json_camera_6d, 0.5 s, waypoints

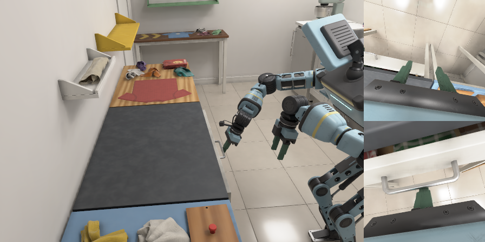R 227 157 1599, -42 81 41, -7 -48 87, 0. L 381 123 1177, -17 88 44, 7 46 -89, 61. Base. Camera 1600, -4 -88 -46
{"right": {"position": [0.227, 0.157, 1.599], "rotation": [-0.904, -0.336, -0.262, -0.073, -0.484, 0.872], "gripper": 0.000}, "left": {"position": [0.381, 0.123, 1.177], "rotation": [0.983, 0.116, 0.140, 0.072, 0.459, -0.885], "gripper": 0.061}, "base": [0.000, 0.000, 0.000]}

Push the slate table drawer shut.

{"right": {"position": [0.214, 0.156, 1.597], "rotation": [-0.902, -0.341, -0.264, -0.072, -0.484, 0.872], "gripper": 0.000}, "left": {"position": [0.381, 0.123, 1.177], "rotation": [0.983, 0.116, 0.141, 0.073, 0.459, -0.886], "gripper": 0.061}, "base": [0.000, 0.000, 0.000]}
